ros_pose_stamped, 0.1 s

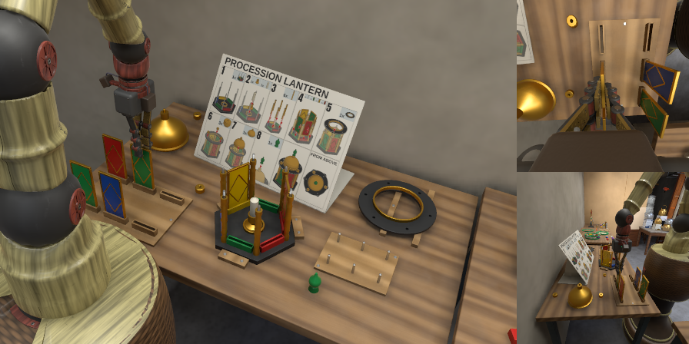R 431 233 142, -4 0 -100, -98 -18 4, 5. Base. Camera -234 -559 929, 64 42 -65, 58 -81 4
pose: {position: {x: 0.4310, y: 0.2331, z: 0.1423}, orientation: {x: 0.767, y: -0.642, z: -0.014, w: 0.013}}
gripper: {position: 0.0045}
base: {forward: 0.0000, left: 0.0000, turn_left: 0.000}

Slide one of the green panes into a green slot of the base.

pose: {position: {x: 0.4319, y: 0.2335, z: 0.1533}, orientation: {x: 0.767, y: -0.642, z: -0.013, w: 0.014}}
gripper: {position: 0.0000}
base: {forward: 0.0000, left: 0.0001, turn_left: 0.000}
